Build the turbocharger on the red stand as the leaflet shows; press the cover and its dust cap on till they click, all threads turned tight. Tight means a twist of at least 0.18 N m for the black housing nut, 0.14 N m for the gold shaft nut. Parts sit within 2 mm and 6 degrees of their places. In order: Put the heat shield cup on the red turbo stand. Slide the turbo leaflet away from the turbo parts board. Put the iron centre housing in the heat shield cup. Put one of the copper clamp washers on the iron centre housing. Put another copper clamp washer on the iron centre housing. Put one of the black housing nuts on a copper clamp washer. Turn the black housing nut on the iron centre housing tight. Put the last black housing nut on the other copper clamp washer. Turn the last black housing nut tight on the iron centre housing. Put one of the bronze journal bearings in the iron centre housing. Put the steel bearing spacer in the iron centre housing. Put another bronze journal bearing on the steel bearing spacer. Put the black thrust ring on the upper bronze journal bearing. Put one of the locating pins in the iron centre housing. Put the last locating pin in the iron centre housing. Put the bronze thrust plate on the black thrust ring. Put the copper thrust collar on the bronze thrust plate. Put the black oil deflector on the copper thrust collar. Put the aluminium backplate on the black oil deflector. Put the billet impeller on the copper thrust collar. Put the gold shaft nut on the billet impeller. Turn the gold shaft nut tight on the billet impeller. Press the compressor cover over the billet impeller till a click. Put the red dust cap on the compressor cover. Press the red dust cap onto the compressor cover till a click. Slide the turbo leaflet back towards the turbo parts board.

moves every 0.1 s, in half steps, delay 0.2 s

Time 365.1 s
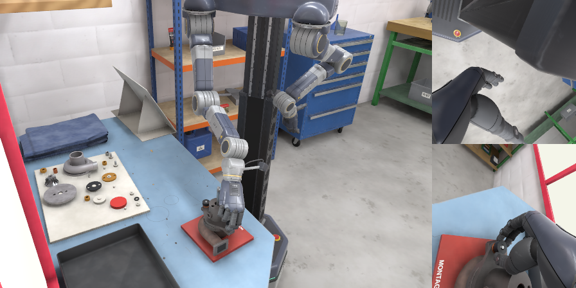C530 R516694459480598497516500401017t515530624i524562625m505560625r490540560l479540554e494635559 L599671612573514567528404489096t515512623i521394624m504394625r487393622l472396602e628604608

hold
R499498501500508500500r500501498l500501498
R500498500500522500500
R500498500500526500500
Rr499501499l500501499
Rt504523492i498490496
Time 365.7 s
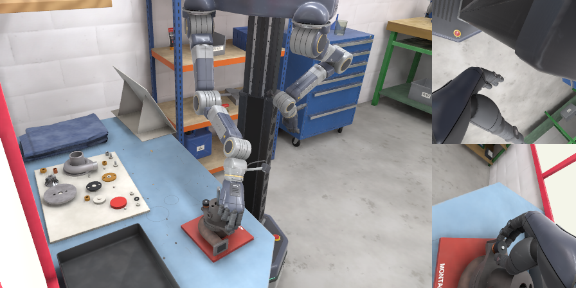C530 R517694459480598499504500400016t513530624i524562625m505560625r490541557l478541552e496634558 L599671612573514567528404489096t515512623i521394624m504394625r487393622l472396602e628604608

Rt505526490i498489496m500487494r500501499
Rt505529488i498487495m500486493r500501499
R499496501500510500500t506530488m500485493
R499496501500524500500
R499498501500526500500i497486495
R499496501
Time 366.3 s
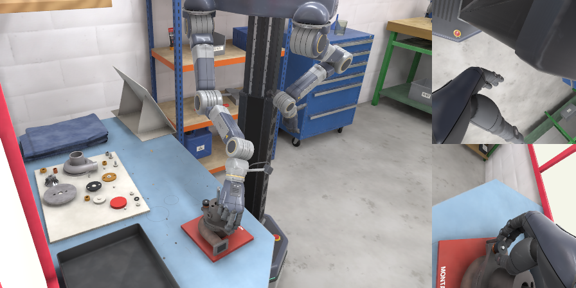C530 R517694459480598501497500400015t513530623i525561625m505560625r490543556l478542551e497633557 L599671612573514567528404489096t515512623i521394624m504394625r487393622l472396602e628604608

R499496501500504500500
Rt509530487
hold
R499498501500510500500
R499498501500524500500
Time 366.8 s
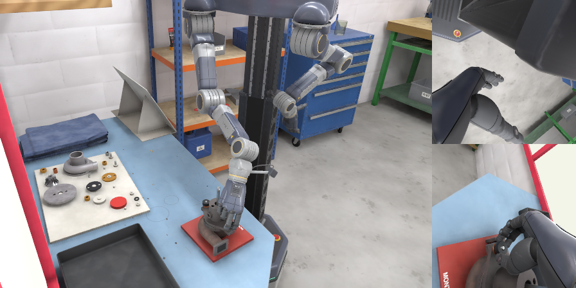C530 R517694459481598502488500401015t511530623i525560624m505560625r490543556l478542551e498632556 L599671612573514567528404489096t515512623i521394624m504394625r487393622l472396602e628604608

R499496501500526500500
R499496501500516500500t511530487m501485492
hold
hold
R501496501500500500500
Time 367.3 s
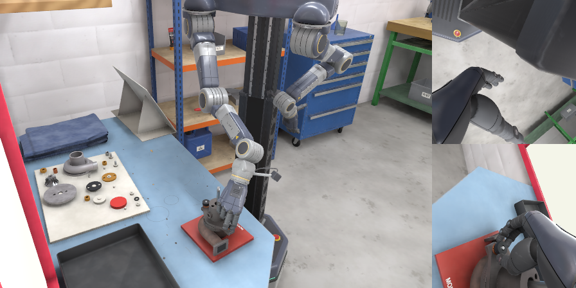C530 R516694459481598505474500404015t511530623i524561625m507560625r490543556l478542551e501629553 L599671612573514567528404489096t515512623i521394624m504394625r487393622l472396602e628604608

Rt506516496i498493498m499492497
Rt499500500i500499500m499500500
Rt500499500i500501500m500501500
R501498504t500498500i500503500m500503500
Rt501497500i500504500m500504500
Rt502494500i500508500m500509500r500499502l500499501
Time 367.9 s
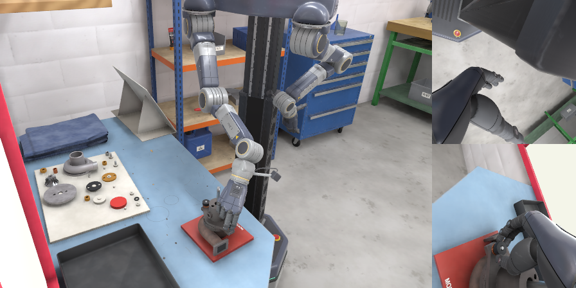C530 R516694459481598505474500404019t510527624i525562625m507561625r490543556l478542551e501629553 L599671612573514567528404489096t515512623i521394624m504394625r487393622l472396602e628604608

Rt503495500i500506500m499509500r500498506l501497503
Rt503497500m499506500r500499505l500499504
Rt502500500m499501500r500499503l500499503
Ri499501500r500500502l500501504
Rr500500502l501499504
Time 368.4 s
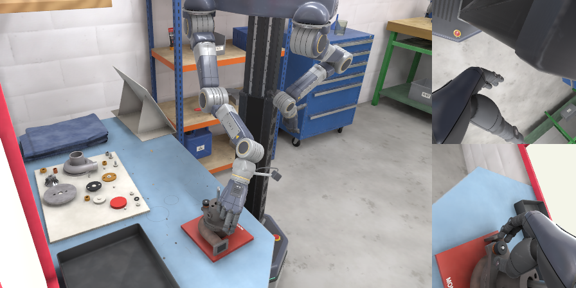C530 R517694459481598505474500404033t514522624i524570625m506571625r490541561l478540554e501629553 L599671612573514567528404489096t515512623i521394624m504394625r487393622l472396602e628604608

Rt501500500r500500502l501499504
Rr500500502
Rr500500502
Rr500500502
Rt500498500i500502500m500502500r500500502
hold
